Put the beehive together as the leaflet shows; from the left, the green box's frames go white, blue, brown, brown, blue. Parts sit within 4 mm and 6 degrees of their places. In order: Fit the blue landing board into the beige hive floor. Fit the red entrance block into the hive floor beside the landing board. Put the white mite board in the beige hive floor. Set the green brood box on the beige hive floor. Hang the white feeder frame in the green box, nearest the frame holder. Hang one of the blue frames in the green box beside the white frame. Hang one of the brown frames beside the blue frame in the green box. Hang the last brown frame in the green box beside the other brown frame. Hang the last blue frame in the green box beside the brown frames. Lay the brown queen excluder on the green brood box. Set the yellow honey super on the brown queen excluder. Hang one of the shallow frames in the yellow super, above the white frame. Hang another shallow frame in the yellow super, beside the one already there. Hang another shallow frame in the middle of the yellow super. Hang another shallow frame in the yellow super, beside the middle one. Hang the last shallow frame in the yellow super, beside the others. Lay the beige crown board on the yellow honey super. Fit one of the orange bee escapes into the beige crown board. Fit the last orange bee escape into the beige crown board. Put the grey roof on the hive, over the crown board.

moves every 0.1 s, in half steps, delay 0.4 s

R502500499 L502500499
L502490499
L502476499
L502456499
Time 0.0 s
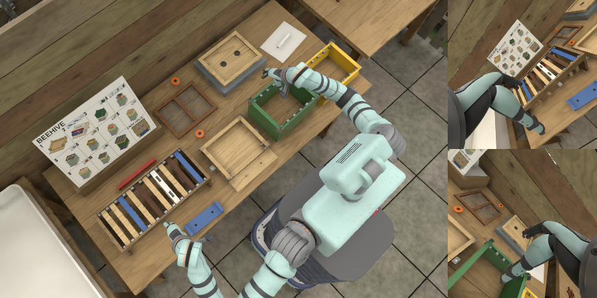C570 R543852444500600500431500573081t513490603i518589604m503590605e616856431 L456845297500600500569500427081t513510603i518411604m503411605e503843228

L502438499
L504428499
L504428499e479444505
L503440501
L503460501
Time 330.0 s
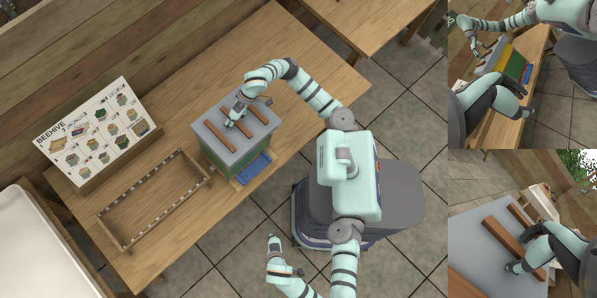C570 R507855406498600500427499431056t513505604i518574605m504573606e559858466 L539865288500600500507500400026t512480604i517442606m503441606e592856231

R517420494
R543420483
R567434475501500502500
R588456467
R595470463
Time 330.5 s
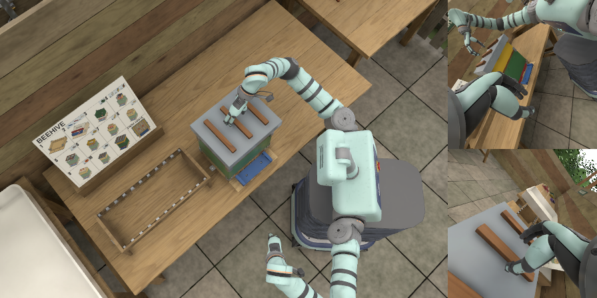C570 R507842405499600500427499431056t513505604i518574605m504573606e559848460 L539865288500600500507500400026t512480604i517442606m503441606e592856231

R595476463
R582480468
R558486478
R534492488
R517498494
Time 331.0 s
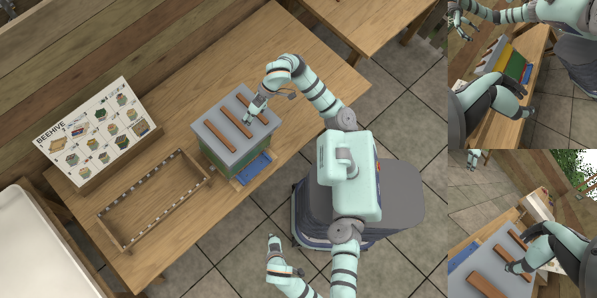C570 R528828397497600500427498431056t513505604i518574605m504573606e564839458 L539865288500600500507500400026t512480604i517442606m503441606e592856231

R508500497
hold
hold
R503500501
hold
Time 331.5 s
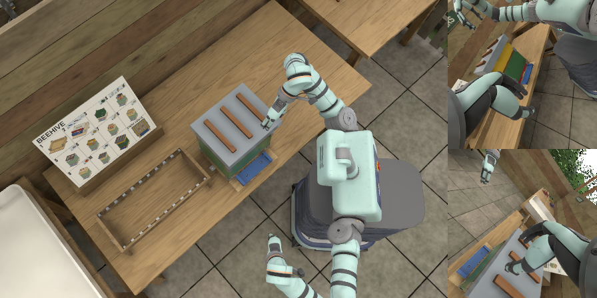C570 R539825393498600500427499431056t513505604i518574605m504573606e565836457 L539865288500600500507500400026t512480604i517442606m503441606e591856231

hold
hold
R503500503
hold
hold
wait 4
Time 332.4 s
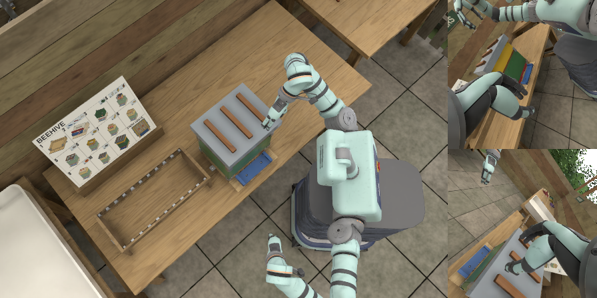C570 R539825393498600500427499431056t513505604i518574605m504573606e565836457 L539865288500600500507500400026t512480604i517442606m503441606e592856231

hold
hold
hold
hold
hold
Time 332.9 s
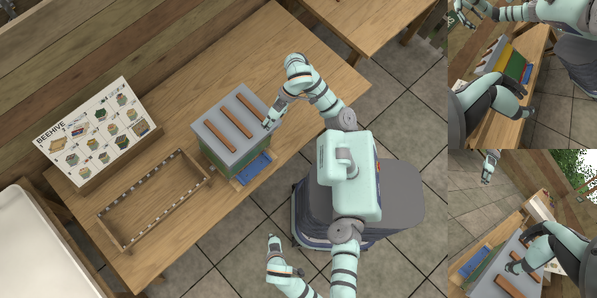C570 R539825393498600500427499431056t513505604i518574605m504573606e565836457 L539865288500600500507500400026t512480604i517442606m503441606e592856231

hold
hold
hold
hold
hold
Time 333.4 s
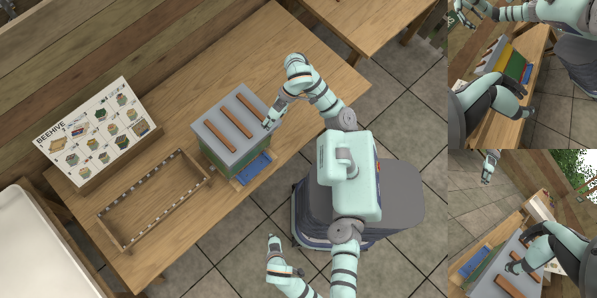C570 R539825393498600500427499431056t513505604i518574605m504573606e565836457 L539865288500600500507500400026t512480604i517442606m503441606e592856231

done
